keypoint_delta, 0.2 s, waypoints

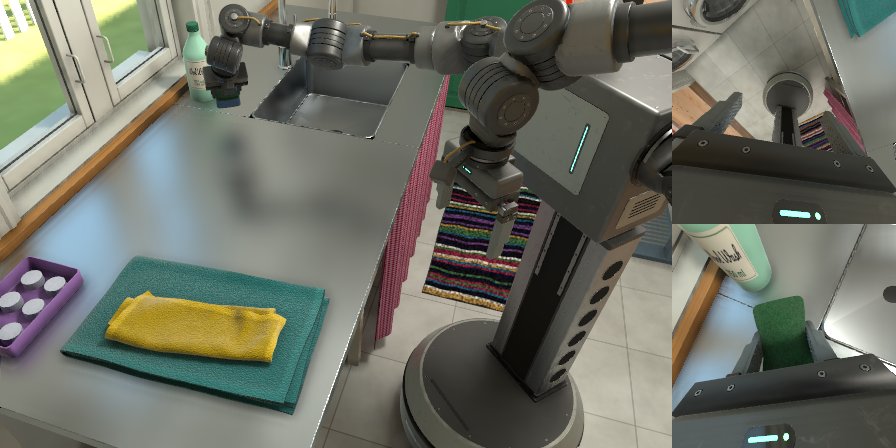R -305 729 1350, -18 79 58, 96 0 30, 55. L 197 522 576, 0 100 0, -46 0 89, 110. Camera 821, 0 67 74, 100 -1 0

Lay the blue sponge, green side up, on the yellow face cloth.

R503495488501501498491501499 L500500500
